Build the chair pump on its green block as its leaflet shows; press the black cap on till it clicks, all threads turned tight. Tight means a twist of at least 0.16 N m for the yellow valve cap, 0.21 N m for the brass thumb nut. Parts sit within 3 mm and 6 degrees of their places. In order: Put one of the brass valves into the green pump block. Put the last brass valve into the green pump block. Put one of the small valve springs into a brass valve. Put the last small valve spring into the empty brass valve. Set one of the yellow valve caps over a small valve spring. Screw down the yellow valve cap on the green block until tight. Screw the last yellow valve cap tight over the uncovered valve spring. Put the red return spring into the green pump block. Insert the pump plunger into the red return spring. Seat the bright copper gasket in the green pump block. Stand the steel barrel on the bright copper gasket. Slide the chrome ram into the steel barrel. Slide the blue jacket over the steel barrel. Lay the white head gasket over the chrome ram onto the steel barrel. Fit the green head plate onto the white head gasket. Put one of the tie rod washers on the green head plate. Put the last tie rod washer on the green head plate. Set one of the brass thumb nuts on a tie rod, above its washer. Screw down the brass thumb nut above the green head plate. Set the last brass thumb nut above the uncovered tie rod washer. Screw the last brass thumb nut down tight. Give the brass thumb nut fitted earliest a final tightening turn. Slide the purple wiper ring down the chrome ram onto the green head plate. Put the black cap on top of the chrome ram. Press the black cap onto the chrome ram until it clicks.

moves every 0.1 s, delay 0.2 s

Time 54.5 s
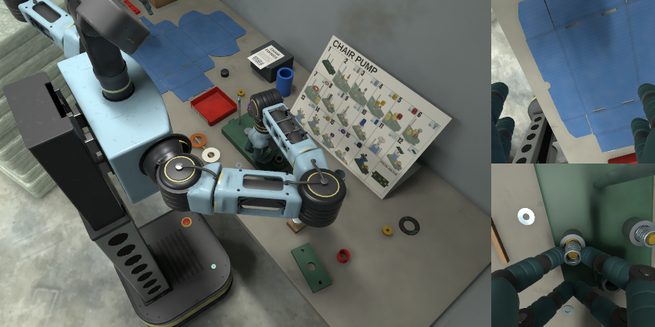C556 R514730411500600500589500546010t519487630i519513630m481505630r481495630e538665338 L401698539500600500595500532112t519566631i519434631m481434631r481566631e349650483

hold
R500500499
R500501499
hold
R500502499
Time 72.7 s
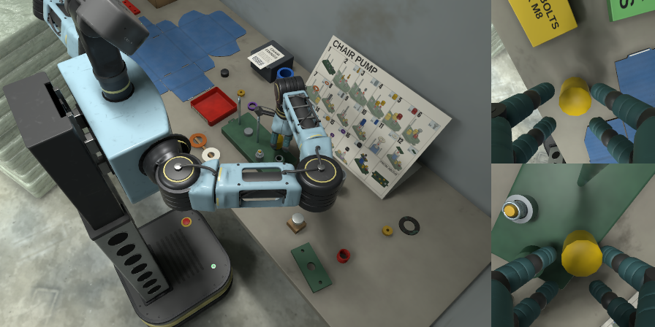C556 R531729422500600500531500595037t519478631i519531632m481523631r481478631e538665346 L356734572500600500595500531032t519524631i519476631m481476631r481524631e360661497

R494499524i500496499
R475499516i500501500
R465499511
R461499512t501505499
R470500498t501509499
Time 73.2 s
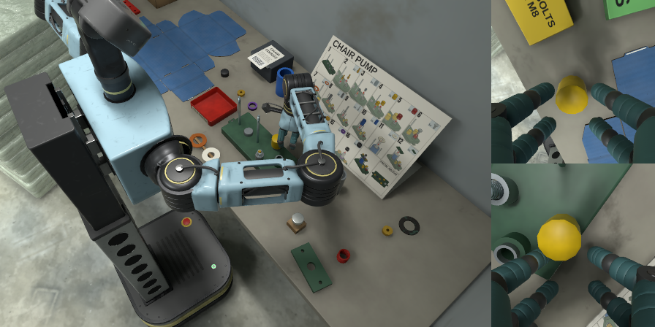C556 R533729426500600500531500595034t518471632i519521631m481522631r481478631e538665350 L357734572500600500595500531032t519524631i519476631m481476631r481524631e360662497

R484500479t500509498
R505500476t500503499
R524500483t500499500r500502499
R534500485
R537500484i500495499e501497486
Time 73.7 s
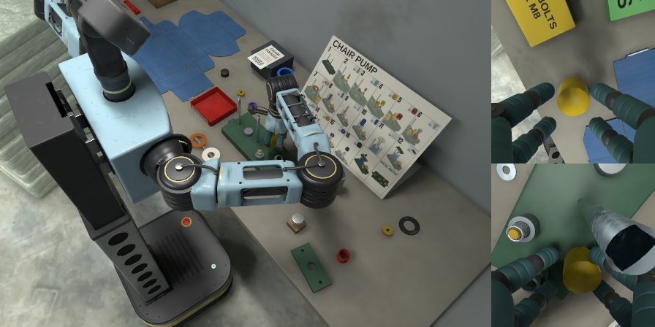C556 R525729423500600501531499595029t519479630i519524632m481525632r481477632e538665348 L356734572500600500595500531032t519524631i519476631m481476631r481524631e360662497

R529500500i500490498
R515499519i500489498
R493499523i500496499
R475499515i500499500
R465500511i500502500
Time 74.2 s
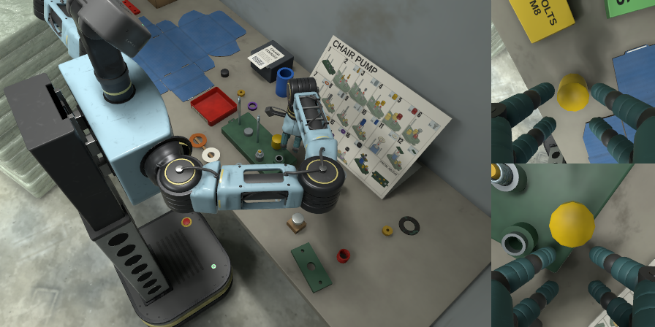C556 R537729424500600500531500595028t519477631i519521631m481522631r481478631e538665346 L356734571500600500595500531032t519524631i519476631m481476631r481524631e360661497

R461500512t501505499
R470500498t501509498
R484500479t501509498
R504499476t500503500e502497476
R523499483t500500501e501496483
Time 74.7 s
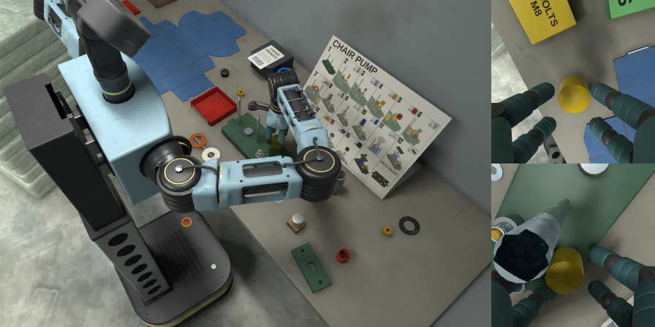C556 R525729427501600500531500595029t519477631i519523631m481522631r481475631e538665353 L356734572500600500595500531032t519524631i519476631m481476631r481524631e360662497

R534499486
R534500484t500499500i500495499
R508501496t500499500i500490499
R478501513t500502500i500496499m500498500r500501500
R468499520t499500500i500493499m500499500
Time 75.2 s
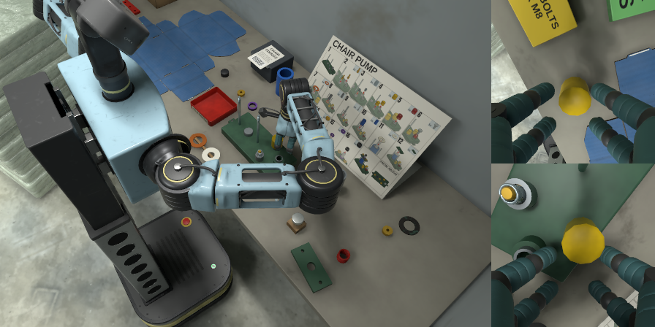C556 R534729421500600500531500595034t519478631i519528632m481523631r481477631e538664345 L356734572500600500595500531032t519524631i519476631m481476631r481524631e360661497

R473499515t500505500i500497499m500495500r500504500
R488499506t500503500i500499499m500495500r500504500
Rt501500500i500503500m500495500r500504500
Rt500498500m500495500r500504500
Rm500500499r500504500
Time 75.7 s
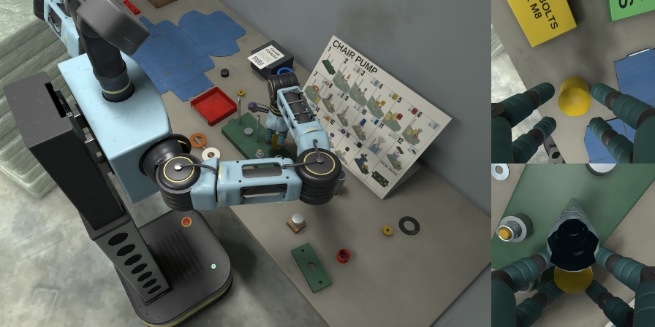C556 R525729426501600500531500595027t518482631i519525631m481519631r481481631e538665350 L356734572500600500595500531032t519524631i519476631m481476631r481524631e360661497

Rm500501500r500504500
Rr500504500
Rr500502500
Rt500506498i500492498m500492497r500507497
Rt500511496i500484496m500484494r500515494
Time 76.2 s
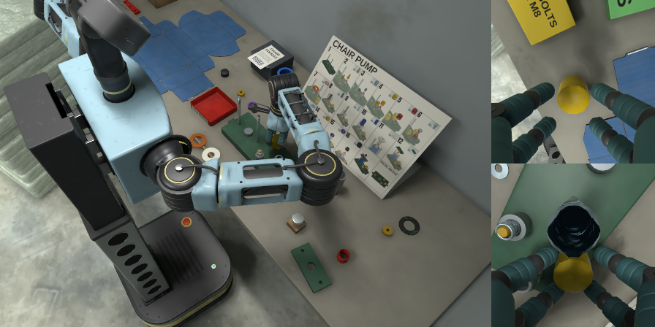C556 R526730426500600500531500595031t518479631i519527631m481518631r481485631e538665350 L356734572500600500595500531032t519524631i519476631m481476631r481524631e360661497

Rt500514495i500478493m500478491r500520491
Ri500483494m500481492r500519491
R499499500500503500500t500511496m500482492r500518491
R499498500500520500500r500518491
R499498500500540500500e500498502
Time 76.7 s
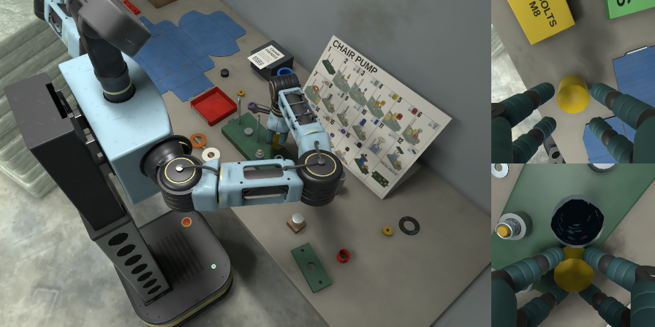C556 R526730425500600500531500595014t519485629i519516629m481512630r481489630e538665350 L356734572500600500595500531032t519524631i519476631m481476631r481524631e360661497

R499498500500556500500
R499498500500563499500
R499499500500565499500
R499499500501566499500e500500501
R500498500501566500500
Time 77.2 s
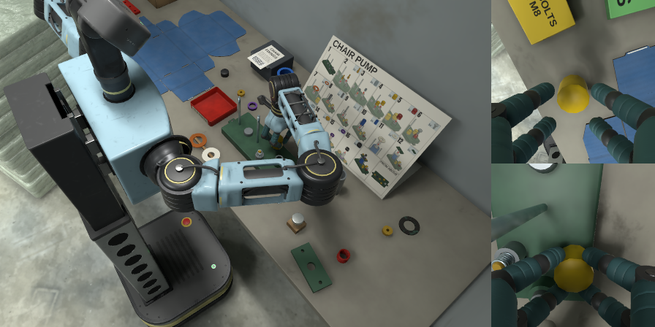C556 R526730425500600499580500560014t519486629i519516629m481512630r481489630e538665351 L356734571500600500595500531032t519524631i519476631m481476631r481524631e360661497

R500498500501563500500
R500498500500546500500
hold
Ri500488496m500482492r500514493
hold
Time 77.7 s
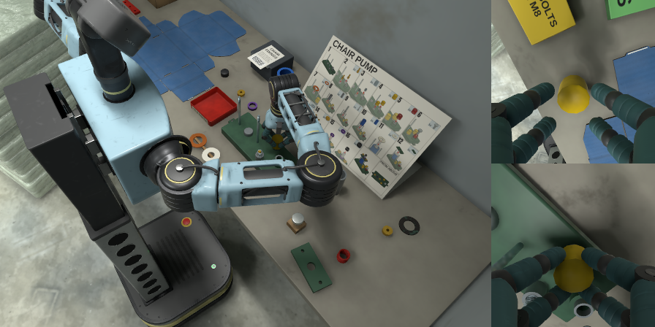C556 R526730425500600500599500483013t519486629i519515628m481512630r481492629e538666350 L356734571500600500595500531032t519524631i519476631m481476631r481524631e360661497

hold
hold
Rt500506498i500494498m500491496r500506497 L500506499
Rt500501500i500500499m500501500r500501500 L500512499500501500500t500496500i500505500m500505500r500496500
Rt500498500i500502500m500502500r500498500 L500517499t500496499i500507498m500507498r500494498
Rt500496500i500504500m500504500r500496500 L500517499t500495500i500505500m500505500r500495500
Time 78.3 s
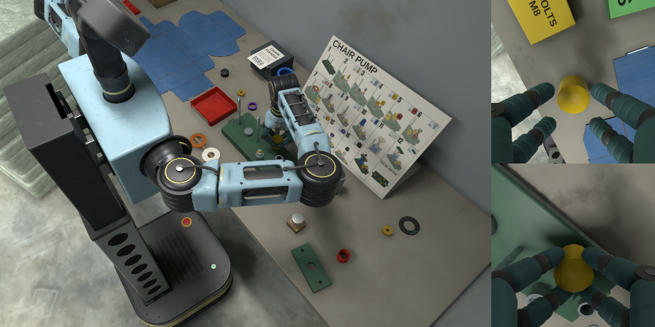C556 R526730425500600500598500480014t519485629i519515629m481512630r481492629e538666350 L356735571500600500595500531031t519523631i519476631m481476631r481524631e360661497

Rt500496500i500503500m500503500r500495500 Lt500495500i500505500m500505500r500495500
Rm500503500 L500506499501500500500i500504501m500504501
Ri500502500r500496500 Lt500495500i500504500m500504500r500496500
Ri500499500r500496500 Lt500495500i500502500m500505500r500495500
Rt500501500i500497500r500496501 Lt500499499i500502499m500502499r500498499
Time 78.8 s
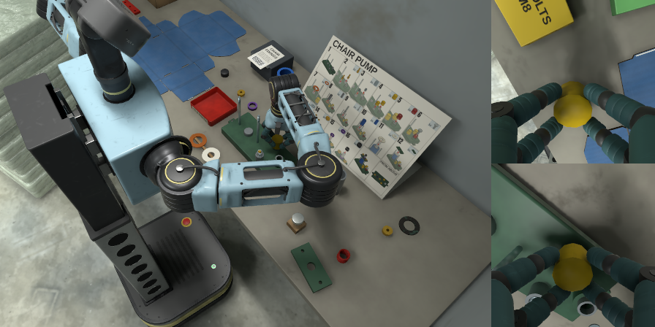C556 R526730425500600500598500478023t519480630i519520629m481517630r481490629e538666350 L356740571500600500595500530018t519517631i519483631m481483631r481517631e362663498

Rr500496501 Lt500495497i500510496m500510496r500491496
Lt500490495i500519492m500517492r500484493
R501498499r500499500 L501498499t500487494i500522490m500521490r500480491
R501490498 L503491496t500490496i500516493m500516493r500484493
R502479497t500502499i500498499m500498499r500502499 L508484492i500515494
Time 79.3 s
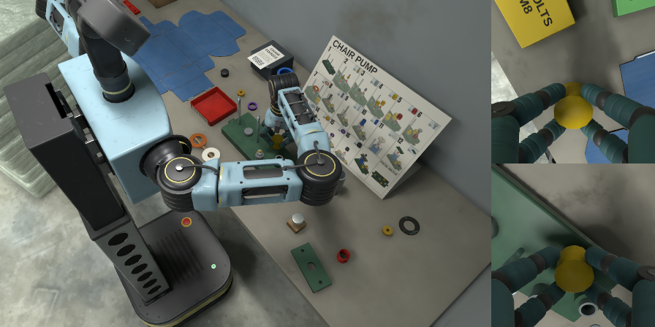C556 R526730426500600500598500478020t519481630i519518629m481518630r481485630e538666351 L356740572500600500595500530010t519514630i519487630m481487630r481514630e361662498

R509465493501499500500r500504499 L522479482m500514494
R519457487501497500500t500501500i500499500m500499500r500503499e500480484 L536478471t499491497
R535459476500496500500t500498501i500502501m500503501r500496501e499481475 L550478460e476484473
R548467467500495500500i500503502m500504501r500494501e498485467 L558479454t499490496i500517492m500516493r500483492
R557478459500494500500t499497501i500504502m500504501r500493502 L562480451
